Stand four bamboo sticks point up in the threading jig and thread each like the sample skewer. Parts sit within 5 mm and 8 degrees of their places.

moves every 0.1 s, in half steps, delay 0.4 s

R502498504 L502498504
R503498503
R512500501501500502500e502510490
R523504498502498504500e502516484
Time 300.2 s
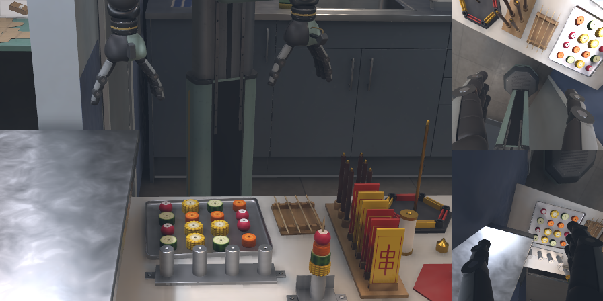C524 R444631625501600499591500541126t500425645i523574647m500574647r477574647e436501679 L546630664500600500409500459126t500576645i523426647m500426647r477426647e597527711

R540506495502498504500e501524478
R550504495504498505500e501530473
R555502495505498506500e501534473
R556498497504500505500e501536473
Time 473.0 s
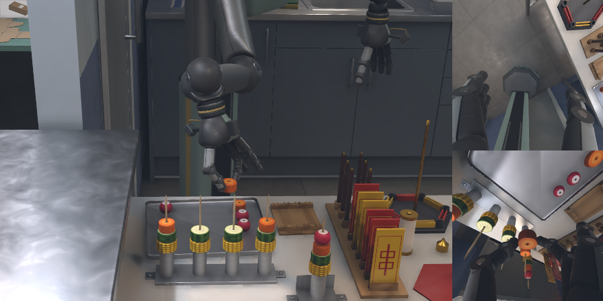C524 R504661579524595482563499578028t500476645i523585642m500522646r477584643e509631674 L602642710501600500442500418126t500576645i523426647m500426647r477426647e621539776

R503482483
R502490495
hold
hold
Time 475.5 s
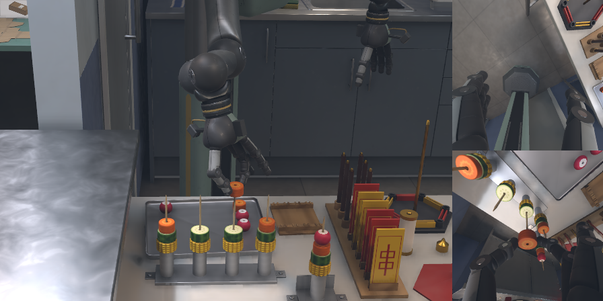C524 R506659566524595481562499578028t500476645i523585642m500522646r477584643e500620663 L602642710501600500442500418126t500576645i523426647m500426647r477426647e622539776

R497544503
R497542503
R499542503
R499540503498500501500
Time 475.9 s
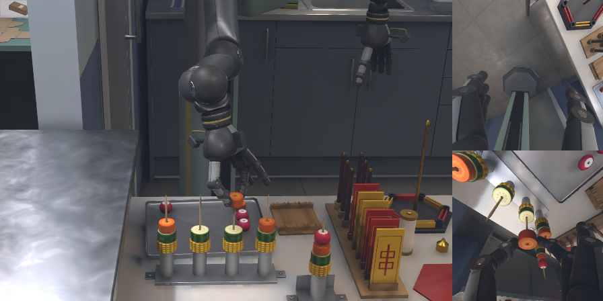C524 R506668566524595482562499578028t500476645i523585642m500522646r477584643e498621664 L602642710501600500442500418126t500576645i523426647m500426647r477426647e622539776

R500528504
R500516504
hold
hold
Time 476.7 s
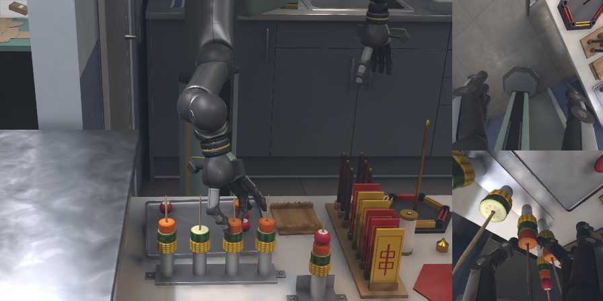C524 R505679566524595481562500578029t500476645i523585642m500523646r477583643e494623665 L602642710501600500442500418126t500576645i523426647m500426647r477426647e622539776

Rr500501500
R500496504500502500500t500499500m500501500
R500490504502504499500t500499500
R496474506502508499500t500497500m500503500
R492454510502512499500t500496500m500503500
R489438520504520500500t500497500i500506496r500507496
R489430529507526501500i500509494r500509494
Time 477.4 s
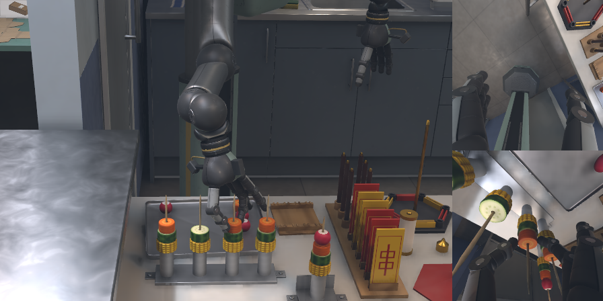C524 R505678566524595481564499577032t500474645i523585642m500524647r477583643e494623665 L602642710501600500442500418126t500576645i523426647m500426647r477426647e621539776

R494448544508534503500i500510493r500509494
R498478564508540503500i500509493r500511492
R507514584508544503500i500508494r500512491
R511538598508548503500i500507494
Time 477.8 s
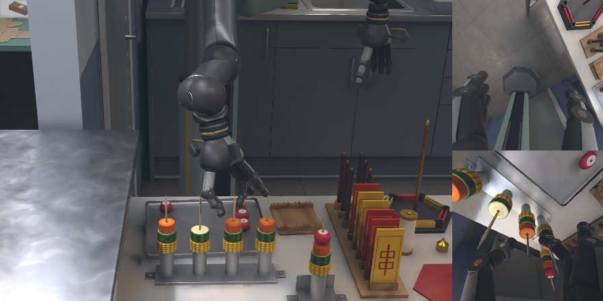C524 R503667569521596481574497567038t500471645i523590639m500527647r477589640e499625667 L602642710501600500442500418126t500576645i523426647m500426647r477426647e622539776

R514550605506548504500r500506494
R515554607503550503500e484568606
R516556609503550503500r500502498e469560608
R515556607503550503500
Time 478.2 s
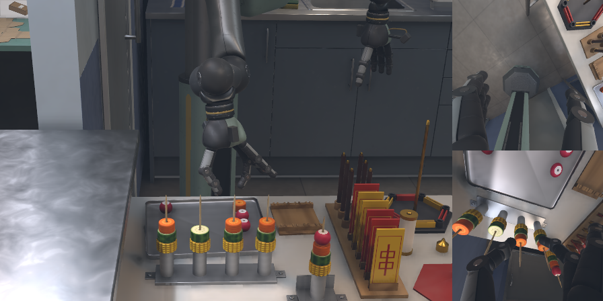C524 R505670589511597481594496535038t500471645i523601631m500527647r477600632e505638682 L602642710500600500442500418126t500576645i523426647m500426647r477426647e621539776

R515556607501550502500
R514556605501550502500
R515554603501548502500
R514550595498546501500
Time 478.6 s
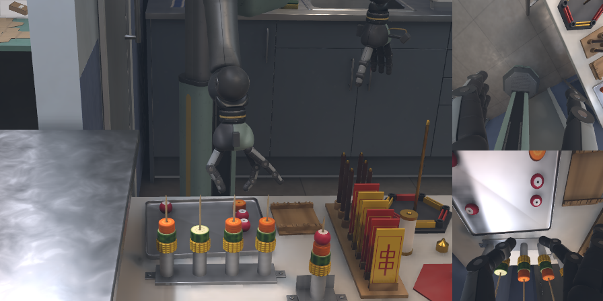C524 R507680609502598480600498502038t500471645i523602629m500527647r477602629e499651706 L602642710500600500442500418126t500576645i523426647m500426647r477426647e621539776

R509538575498536501500
R507526554498524501500
R504514529498514501500
R501504513
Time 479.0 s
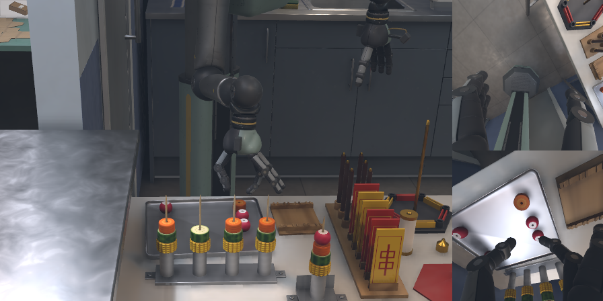C524 R510692631493598480594500466038t500471645i523602629m500527647r477602629e484655725 L602642710501600500442500418126t500576645i523426647m500426647r477426647e621539776

hold
hold
hold
hold
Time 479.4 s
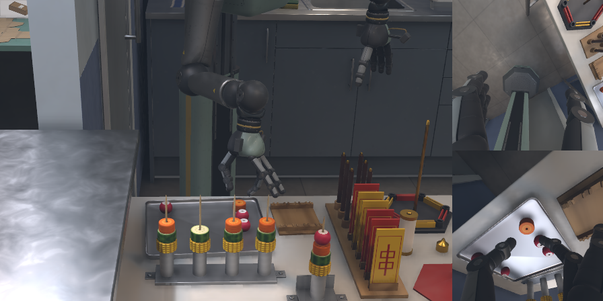C524 R511696638489597480589500454038t500471645i523602629m500527647r477602629e477655729 L602642710501600500442500418126t500576645i523426647m500426647r477426647e621539776

hold
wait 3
R501510502
R498522501
R498530501
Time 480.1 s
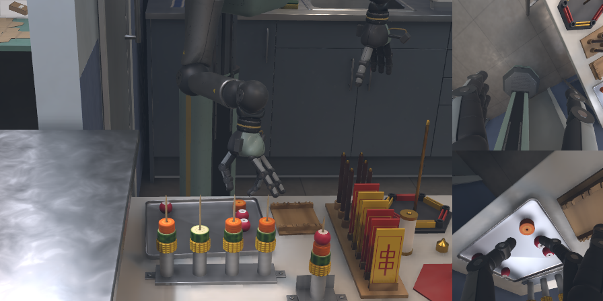C524 R511696638490598480589500455038t500471645i523602629m500527647r477602629e478655730 L602642710501600500442500418126t500576645i523426647m500426647r477426647e621539776

R498534501t500502500m500498500
R499530503t500505500m500495500
R499522503
R501512502t500505500m500495500
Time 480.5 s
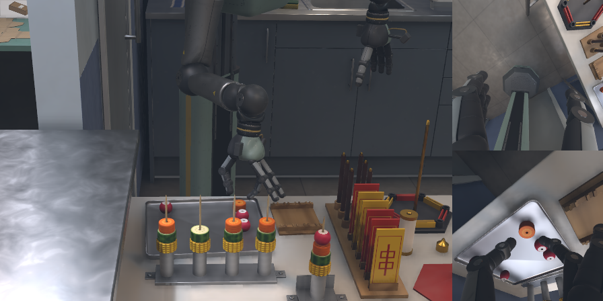C524 R511701638490598480589500455038t500471645i523602629m500527647r477602629e477655730 L602642710501600500442500418126t500576645i523426647m500426647r477426647e621539776

Rt500501500m500499500
Rt500503499i500499501m500494498r500499501
Rt500506498i500495504m500489497r500495504
Rt500508497i500494505m500486495r500494505
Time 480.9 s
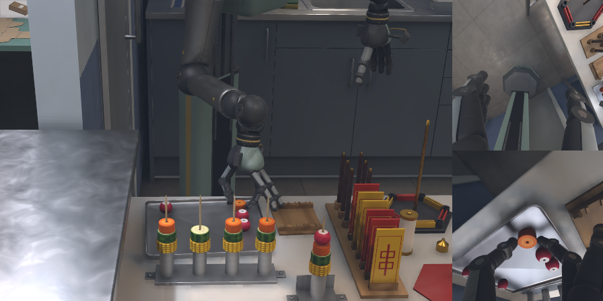C524 R511706638490597480589500455031t500475645i523602629m500523647r477602629e477655730 L602642710501600500442500418126t500576645i523426647m500426647r477426647e621539776

R499498503i500494505m500487496r500494505
Rt500509498i500494505m500487496r500494505
R499496503500502500500i500494505r500493505
R499494503i500493505r500493505
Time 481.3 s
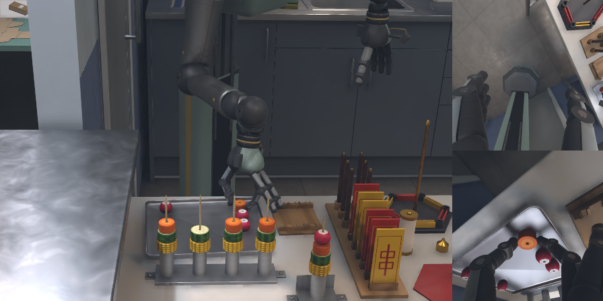C524 R511707638490598480589500455028t500476645i523598633m500522646r477598633e477655730 L602642710501600500442500418126t500576645i523426647m500426647r477426647e621539776

R498484501500498500500r500493504
R497472497500492500500r500493504
R492454482502484499500i500497502r500493504
R488440464503476501500i500497502r500493504
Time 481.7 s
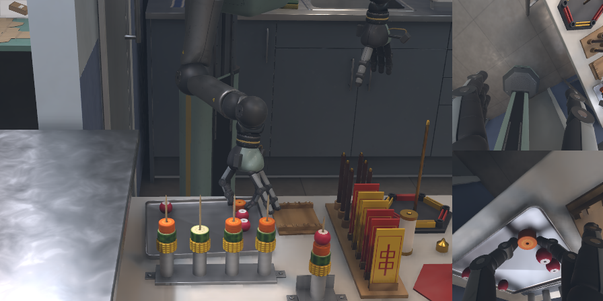C524 R511706638489598481589500454028t500476645i523591639m500522646r477590639e477655730 L602642710501600500442500418126t500576645i523426647m500426647r477426647e621539776

R480432441503468501500
R474430422504460500500
R470430408504456498500r500497501
R467432403502456499500
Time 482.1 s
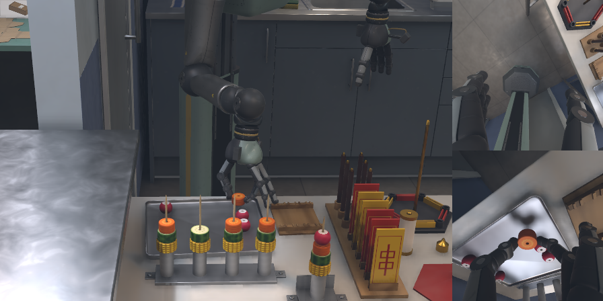C524 R509696632492598481595501468028t500476645i523587641m500522646r477582643e482655728 L602642710501600500442500418126t500576645i523426647m500426647r477426647e621539776

R464430400500454500500
R464428400500452500500
R466428399500452500500
R466430399497454499500
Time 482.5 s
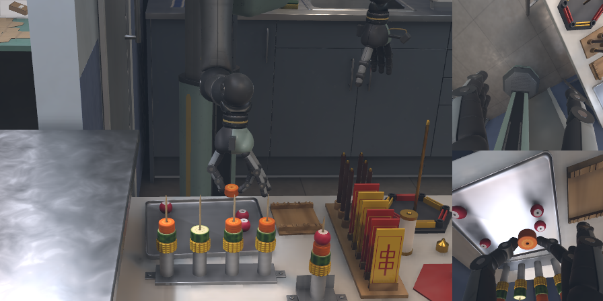C524 R503681611500598482600500500028t500476645i523586642m500522646r477578645e497653710 L602642710501600500442500418126t500576645i523426647m500426647r477426647e621539776

R467430401496454500500
R467432403496456500500
R468436409495458498500
R472444423495464498500
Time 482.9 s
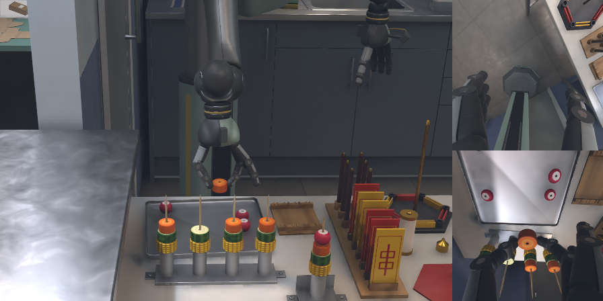C524 R497668591507598483595499531028t500476645i523586642m500522646r477578645e501641685 L602642710501600500442500418126t500576645i523426647m500426647r477426647e621539776

R479456444496472500500
R486470465497482499500
R492482482497490499500
R498490495
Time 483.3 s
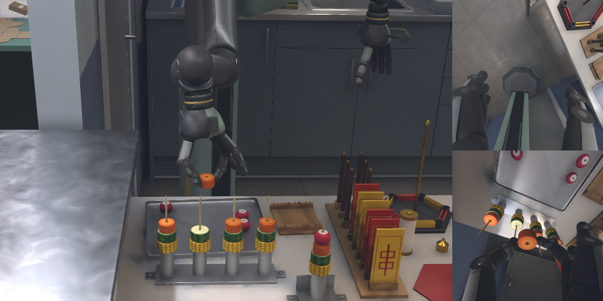C524 R489654569514598484579499561028t500476645i523586642m500522646r477578645e496622665 L602642710501600500442500418126t500576645i523426647m500426647r477426647e621539776

hold
hold
hold
hold
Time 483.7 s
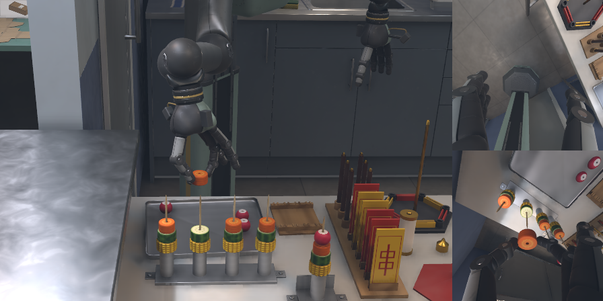C524 R488651565515598484575499567028t500476645i523586642m500522646r477578645e492615660 L602642710501600500442500418126t500576645i523426647m500426647r477426647e622539776

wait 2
R499506503500498500500
R501516502
R502522504
R502522504
R500520504
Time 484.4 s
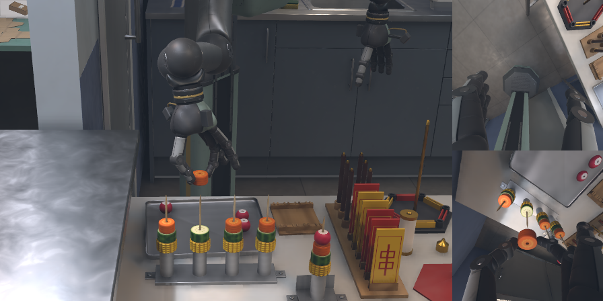C524 R488651565515597484575499566028t500476645i523586642m500522646r477578645e492615660 L602642710501600500442500418126t500576645i523426647m500426647r477426647e622539776

R499518503
R500520504
R500524504497500499500
R499532503495500498500
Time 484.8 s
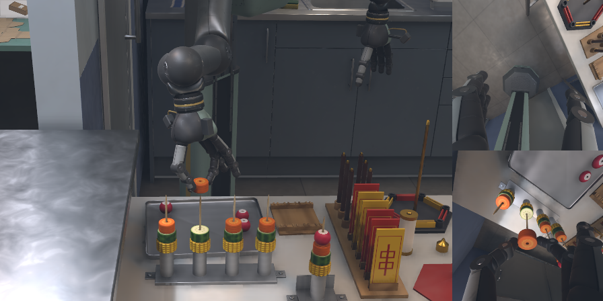C524 R488657565515598484574499567028t500476645i523586642m500522646r477578645e491617661 L602642710501600500442500418126t500576645i523426647m500426647r477426647e622539776

R499540503493500494500
R498544505492498493500
R498544505493500494500
R500542504494500496500
